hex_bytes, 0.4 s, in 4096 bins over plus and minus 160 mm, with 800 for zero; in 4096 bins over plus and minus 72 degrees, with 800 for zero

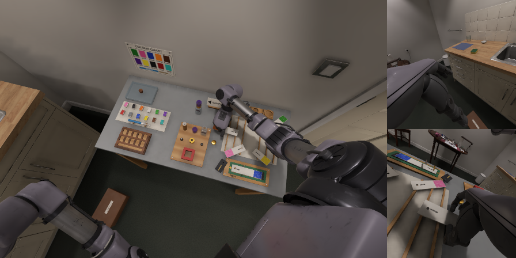R 165 868 334, 12 99 -6, -50 1 -87, 18, tips 15 23 109, 23 68 110, 5 44 66, -12 42 59, -27 39 54. L -526 552 -87, -38 91 18, 61 10 79, 96, tips 15 12 123, 26 -105 124, 5 -106 125, -16 -106 122, -40 -102 103. Base. Camera 887, 0 93 36, 100 0 0

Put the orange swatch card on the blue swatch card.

9FC9F06C97AC7DFA6FF8A80981A7F07F97E57EE8008057E17FF7FF7F47FF8057F4800800800800800800000800800800800800800800800800800800800800800800800800800
